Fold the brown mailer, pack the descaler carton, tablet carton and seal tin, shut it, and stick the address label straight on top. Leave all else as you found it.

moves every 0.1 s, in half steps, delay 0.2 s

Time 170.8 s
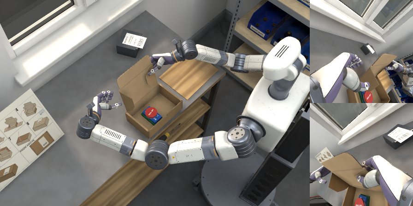C560 R499883517441532425431528566003t516540623i524557625m503557624r488558622l472557609e617903545 L459879479581534547555480419063t515492624i521415625m504414625r487414621l472411609e508871408

L465456548504490536500
L467458548502490536500e494474514
L473460550500490536500
L495466554494492532500
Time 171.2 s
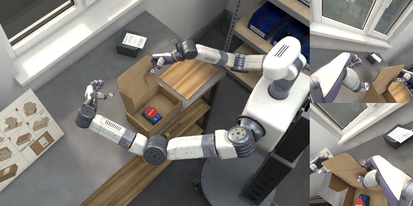C560 R499883518442532425431529566003t516540623i524557625m503557624r488558622l472557610e616903545 L451871489566552555565497424064t515493624i521414625m504414625r487413621l472411609e506867412

Rt502533481i496479489m501489494l501498499 L521476564486494528500
L549484573478496522500
L571492577472496520500
L581496579468498518500
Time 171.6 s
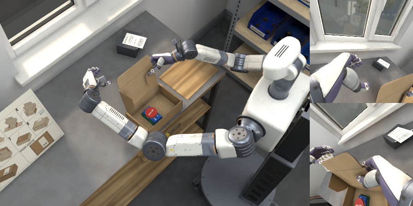C560 R499883517442532425431528566003t516540623i522557625m503557624r488558622l472557610e616903545 L449864501548569555568510428064t515493624i521414625m504414625r487413621l472411609e506863414

L583496579466498516500
L575496571468498514500
L571496561472498514500
L558496533480500510500
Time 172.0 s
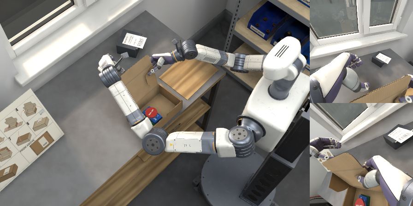C560 R499883517441531425431528566003t514540623i519557625m503557624r488558622l472557609e616903545 L465863516537585538569503427064t515493624i521414625m504414625r487413621l472411609e506861420

L546494511488500506500
L524498498
hold
hold
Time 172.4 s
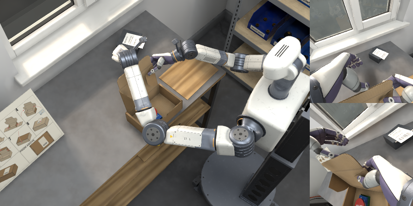C560 R499883517442531425430528566003t514539623i519557624m503557624r488558622l472557609e616903545 L478862524529593524570497428063t515492624i521414625m504414625r487413621l472411609e506858427

L498502500
L500500498t501502500
L508498490t501503500
L518496480
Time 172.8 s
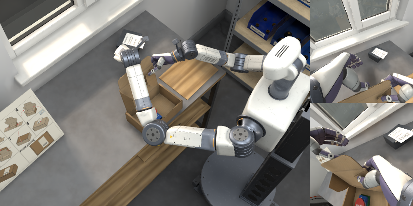C560 R499883517442531425430528566003t514539623i519556624m503557624r488558622l472557609e616903545 L479862524529593524569497428062t515491624i521414625m504414625r487413621l472411609e506858427

L522498474t501504500
L524500474e496506468
L522502474t500506500
Ri501482492r500497499l502498500 L522506476t500505500i500501500m500502500r500502500l500502500
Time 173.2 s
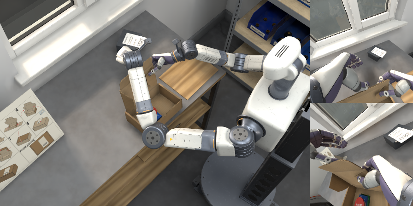C560 R499883517442531425430528566003t514538623i519555624m503557624r488558622l472557609e616903545 L482861520529593524570497428061t515490624i521414625m504414625r487413621l472411609e506859423

L522510476t499506500
L522516476t499503500m499500500r500503500l500502500
L520522480t499505500i500502500m500502500
L516528482t499506500
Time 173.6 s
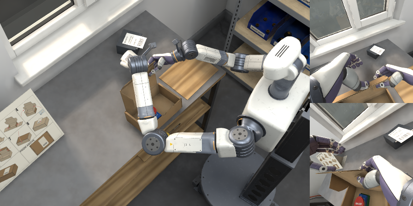C560 R499883517442531425430528566003t514537623i523554624m503556624r487558622l473558610e617903545 L487862515529593524570497428057t516487625i521415625m504415625r487415621l472413609e505861417

Ri496484492m502491495l500497499 L514532484t499508500
R498508502500502500500 L514532486t498508500i500501500m500501500l500501500
R506506494508502506500t504536480i499483491 L518528480t498509500
R514506486518502514500 L526526472t498510500
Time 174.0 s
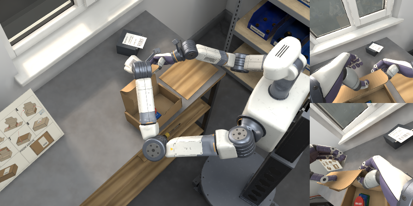C560 R499883517442531425430528566003t514538623i521554624m504556624r487558622l473558610e617903545 L491866511529593524570497428053t516485624i521417625m504417625r487416621l472414609e506865412

R520506480522502518500 L530524468t497510500
R522506478522502520500 L528522470t497508500
R518506480520500518500i503481491 L524520472
R514506484518500516500 L522518476
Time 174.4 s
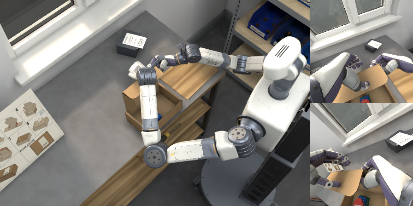C560 R502882514438533429428514568003t514538623i517555624m505556624r487557622l472557609e620906544 L496871506529593524570497428058t516490624i520417625m504417625r487416621l472415609e507869405

R510506490514500510500 L514516484t498501500
R506506494508502506500 L508510492t498499500
Lt498498500
Lt498497500
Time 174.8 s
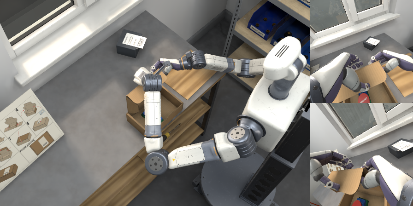C560 R506882510434534433428496569003t515539622i519556624m505556624r487557622l472556609e625910542 L501873501529593524570497428063t515495625i520417625m504417625r487416621l472415609e508871399

Lt498496500
hold
Lt499495499
R498504500500498498500t501526488i501484493m500493497l500499500 Lt499495499
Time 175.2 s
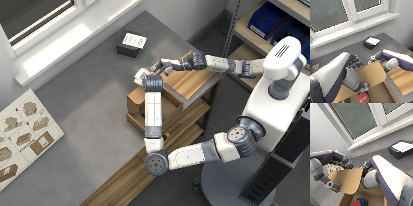C560 R506882510433534434428494570002t515539622i519557624m505557624r487557622l473556609e626910541 L502874500529593524570496428061t515493625i520417625m504417625r487416621l472415609e509871399

R502504498500492498500t500509497i501494498m500497499r500499500l500499500 L498504500t499495499
R506504496500486498500t500499500i499501500m500501500r500501500l500501500 Lt499494500
R506502494502484498500t500497500i498503500m500503500r500503500l500502500 L498502500500498500500
R506502496502482500500t499500500i499500500m500500499r500501500 L500502500
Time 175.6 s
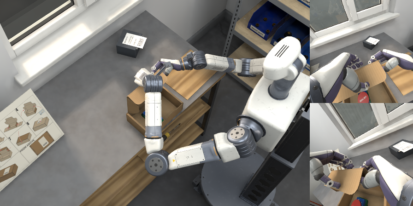C560 R507882510436534431426495567004t516538623i521557625m505557624r487557622l472556609e626909542 L502874500529593524569496428059t515491624i520417625m504417625r487416621l472415609e509871399

R508502498500482500500t499499500i500501500m500501500r500502500l500503500 L502502500500498502500t499495500
R508502500500482498500t499490500i500508500m500509500r500509500l500512500e505468544 Lt500496500r500502500l500502500
R508504502500480498500t499483500i501515499m499516500r500518500l500517500 L498506502t501493500i500503500m500502500
R506504506500480498500t500489500i502509499m499510500r500509499l500508500 L496510504t501488500i500506500m500503500l500501500
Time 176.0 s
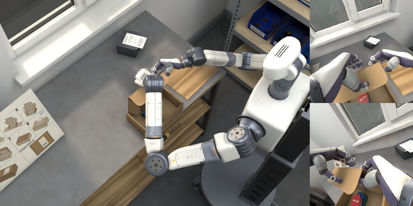C560 R508882509445535424418495557012t515535623i519562625m505561625r487560622l473559609e627905549 L502874500529593524570496429057t514489624i520417625m504417625r487416621l472415609e509871399

R508502510500482500500t500481500i502514500m499514501r500512499l500513500 L496514506t501484498i500508499m500505499
R510502512502484500500t500481500r500509500l500510500 L496514506t500502500i501499500m500501500
R516502516502486500500t500489500i500508500m500506500l500510499 L496512506t500507500m500499500
R520500520500490500500t500503500i500500501m500499500r500501500l500503499 L498512504t500510501
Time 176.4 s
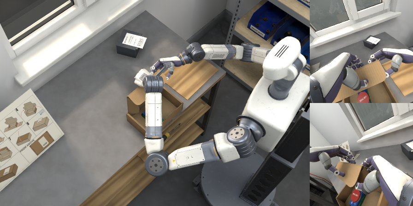C560 R511883509457536417411495545049t515514624i521579625m504578625r487577622l472577610e628898558 L502875500529593524570496429042t515480624i520424625m504421625r487418621l472417609e509871399

R524500526i500497500
R530496528500506500500 L500506502
R538496534500518500500t500503501
R541496539502524502500t500506500i500495500m500494500r500494500l500493500 Lt500498500
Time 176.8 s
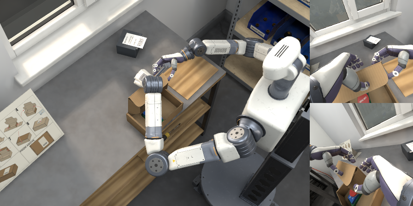C560 R516883514461536415409495540053t515512624i521580625m504580625r487580622l473582609e632894563 L501877500529593524570497429057t515491624i521419625m504419625r487418621l472417609e509872399

R534498536508520504500t500512500i500488500m500488500r500488500l500487500 Lt500497500
R522502526516510506500t500512500i500488500m500488500r500488500l500487500e532494510 Lt500496500
R508508520524498508500t500510500i500489500m500488500r500488500l500490500 Lt500496500
R498512516530488510500t500509500i500496500m500495500r500495500l500495500 Lt500495500
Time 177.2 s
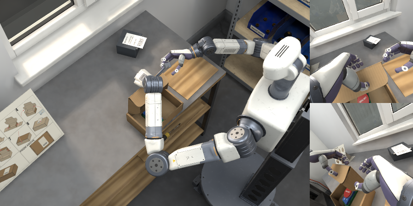C560 R523882522448539424415491553035t515521624i521571625m504571625r487571622l473572609e643896564 L501877501529593524570497429057t515491624i521419625m504419625r487418621l472417609e509872399

R494516516534484510500t500503500i500496500m500496500r500496500l500497500 Lt500495500
R496516516534486510500t500503500 Lt500495500
R496514514534486510500t501505498i500497499m500497499 Lt500495500
R496516514534484510500t500502500i500499500m500499500
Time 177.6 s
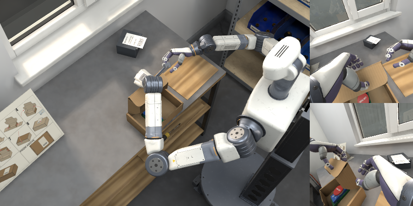C560 R523886525451552430413474542019t515530624i521564625m504563625r487563622l473565609e645890569 L501877501529593524570496429055t515489624i521419625m504419625r487418621l472417609e509872399

R496514512534484510500t500506498i500497499m500498499 Lt500496500
R496516514534486510500t501511497i500494499m500497499
R496516512534484510500t500501500i499500500m499500500
R496516512534484508500t500503500i500499500m500499500
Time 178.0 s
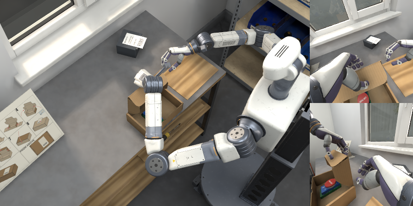C560 R522889528454565439412459523011t515535623i521560624m504560625r487562622l473565609e645884573 L501877501529593524570497429053t515487624i521419625m504419625r487418621l472417609e509872399

R496514512534484508500t499492502i500504501m500503501 Lt501497500
R496516514534486510500
R496516514534486510500
R498518512534484510500t500498501
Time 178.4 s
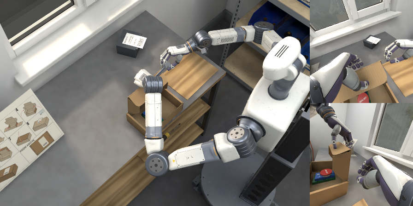C560 R522893531455576452414450501010t515536623i521560625m504561625r487562622l473565609e643879575 L501877501529593524570497429053t515487624i521419625m504419625r487418621l472417609e509872399

R498518512534484510500
R496518510532484510500
R488524504530482508500
R478532494526480508500
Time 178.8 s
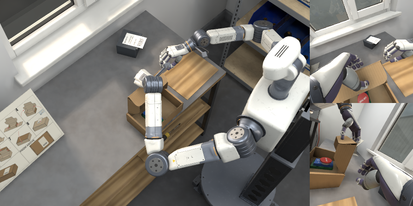C560 R521897535454582467419446479015t515532624i521562625m504562625r487562622l473565609e642878576 L501877501529593524570497429052t515487624i521419625m504419625r487418621l472417609e509872399

R460544477516478506500
R446556463508474502500 Lt500498500
R441560457504474500500
R447552459502476502500
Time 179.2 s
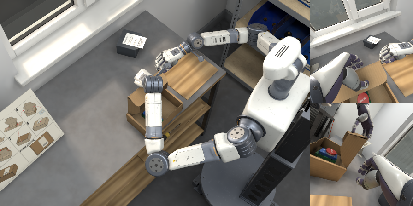C560 R515905532454585473427447458015t515532624i521562625m504562625r487562622l473565609e636881573 L501877501528593524570497429052t515486624i521419625m504419625r487418621l472417609e509872399

R462536472500484502500 Lt500498500
R478520486500492500500
R490510494 L500504502
Lt500499500
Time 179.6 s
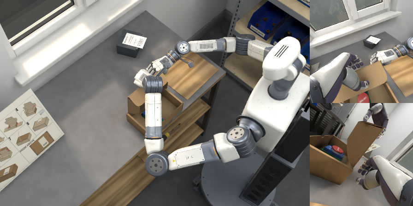C560 R505914524459585467434447447015t515532624i521562625m504562625r487562622l473565609e621888563 L501877501529593524570496429052t516487625i521419625m504419625r487418621l472417609e509872399

R500502502500500500500
R500500502
Lt499499500
L502506498i500501500r500502500l500502500
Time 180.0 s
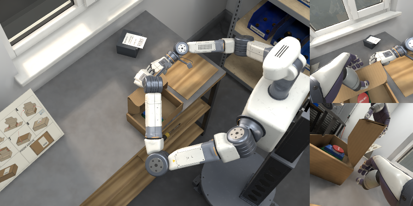C560 R505915524459585466434447446015t515532624i521562625m504562625r487562622l473565609e619889562 L501877501529593524570497429053t515487624i521419625m504419625r487418621l472417609e509872399

L516520486492498498500t500494500i500503500m500501500
R500500498 L532536474486498498500t500492499i499504500m500502500l500501500
R502502486 L538546469486500502500t500494500i500502500m500501500r501500500l500499500
R506506474 L538550469488502508500t500501500i500495500m500496500r500496500l500495500
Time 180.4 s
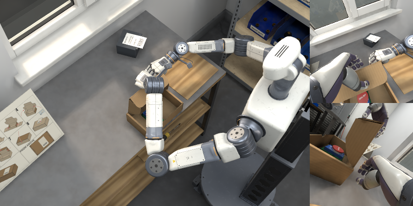C560 R505915524459585466434447446015t515532624i521562625m504562625r487562622l473565609e619889562 L503879498529593521571493430052t515487625i521421625m504420625r487420621l472418609e509872398

R506508466 L536556472490502516500t499506500i500492500m500494500r500494500l500494500
R506508468e502498502 L532560476492500524500
R502504480 L526554480496500530500t500507500i500492500m500492500r500492500l501496500
R500500494 L522550484496500532500t500505500i500494500
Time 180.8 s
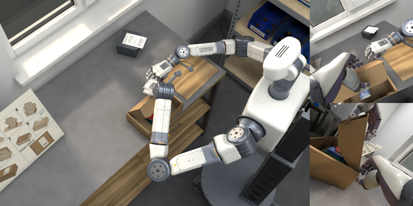C560 R506916518459585466434447446015t515532624i521562625m504562625r487562622l473565609e620889562 L511888491522597513571493430062t515493624i521416625m504416625r487415621l472413609e511874393

L518548490496500530500
L514546494496500528500t499502500i500497500m500497500r500497500l500496499
L510542494500498524500t499500500m500498500e510514490
L506538494504498520500i500497500m500497500r500498500l500496499
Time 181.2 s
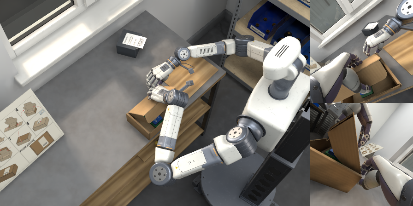C560 R506916516459585466434447446015t515532624i521562625m504562625r487562622l473565609e620889562 L515898488500600510571507430078t515502624i521409625m504409625r487409621l473409609e514878389

L504532496506500514500t500498501
L502526496504500506500t500497501
L502522498t500495501
Rt501499500 L502518498496500496500t500501501i500494500m500494501r500492500l499494497
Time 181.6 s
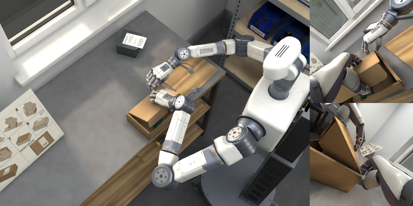C560 R506916516459585466434447446015t515532624i521562625m504562625r487562622l473565609e620889562 L516904487486598514570519431085t515505624i521405625m504404625r487406621l473405607e516881386

L504516496490500490500t500507499i500491500m500488501r500490500l499491495
L504514494486500486500t500503500m500492501r500493500l500495498
L506510492482500482500t500508497i500490497m500489498r500491499l500493496
L508512490478500478500t500506498r500493499
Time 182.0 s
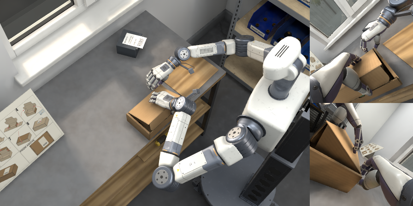C560 R506916516459585466434447446016t515531624i521562625m504562625r487562622l473565609e620889562 L517906486489599511570515431096t515510624i521395624m504394625r487398621l472398603e517882385

L508516492480500480500t500503498i500494497r500493498
L506518492484500484500i500498499
Rt500501500 L504516494490500490500i500501501m500503501r500499500
L502510498494500494500i500504502m499506502r500501500
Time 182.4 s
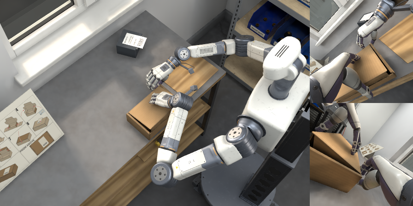C560 R506916516459585466434447446016t515531624i521562625m504562625r487562622l473565609e620889562 L519908484501600499571499430096t515516621i521387621m504383622r487389620l472393600e515881389

Li500505502m499508502r500502501
Lm499510503
Lm500512503r500501500
Lm500512503
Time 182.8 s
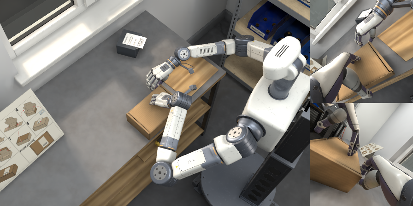C560 R506916516459585466434447446015t515532624i521562625m504562625r487562622l473565609e620889562 L520908484503600496571495430096t515514621i521393624m504382622r487390620l472393600e515881390

R502500502500502500500t500495500i500505500m500504500r500505500l500504500 L500504498i500497498m500513503
R514496514500512502500 L500490496498502496500i500496497m500513503
R528494528500524504500 L496476496498504496500t500498502i500506500m500512503r500505502l500505503
R536492534498532504500 L488466498500510498500t500491503i500513501m500511501r500511502l500510506
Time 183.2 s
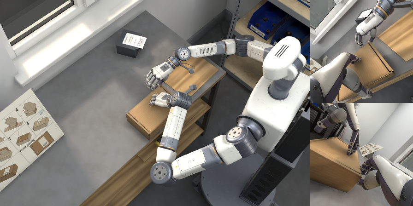C560 R507916517458585467434447447020t515530624i521564625m504564625r487565622l473567609e620889562 L519908483503600496571495430096t515515621i521395624m504390623r487391620l472393600e515881390

R538490534498532506500 L478466496504518500500t500490503i500510501m500512500r500511501
R536488532498530506500 L466472492506528500500t500490501i500513500m500511499r500512500
R536488528496530506500 L458478487508532500500t500486501i500512500m500512500r500511500l501509504
R534490530496532506500 L456480487510534502500t500488500i500511500m500512500r500512500l501510503
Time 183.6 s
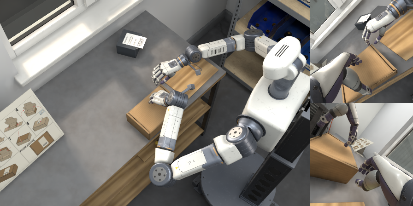C560 R514914524449583477426444464024t515527624i521567625m504566625r487567622l473568609e632886569 L516902483504600497563496423085t515506624i521406625m504407625r487402622l472402606e514877387

R534492534498532506500 L456480489512536502500t500488500i500512500m500512500r500512500l501511502
R534490534498532504500 L456480489510536502500t500490500i500512500m500512500r500512500l500513501
R529490538498532506500 L456480487510534500500t500489500i500512500m500512500r500512500l500512500
R507486564492522514500 L454480487510534500500t500490500i500512500m500512500r500512500l500512500
